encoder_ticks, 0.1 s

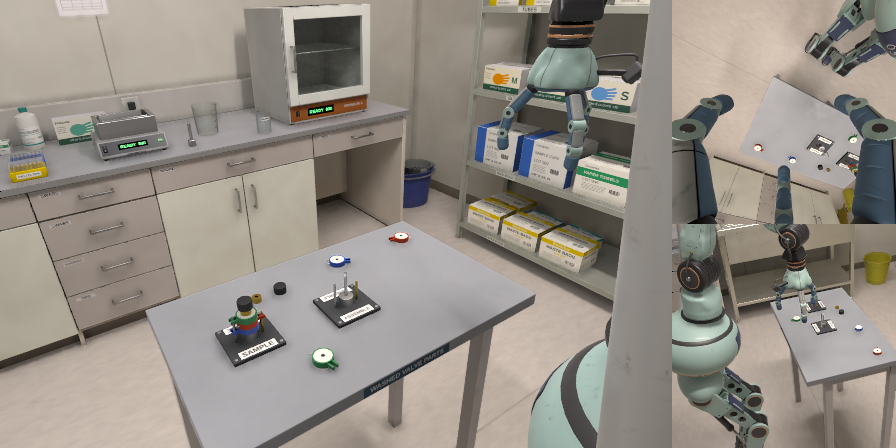R joints 36 3 124 6 47 -129, 284 -207 301, -1 0 -100, 0 100 0, 124, tips 0 -70 147, 61 35 147, -61 35 147. Torso joints 272. Base. Camera -145 427 524, 78 -43 -45, -50 -86 -3
2453,2080,3459,2116,2585,576,124,0,-70,147,61,35,147,-61,35,147,272,0,0,2048

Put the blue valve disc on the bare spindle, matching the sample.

2388,2122,3445,2111,2552,641,108,0,-64,147,52,30,147,-52,30,147,272,0,0,2048
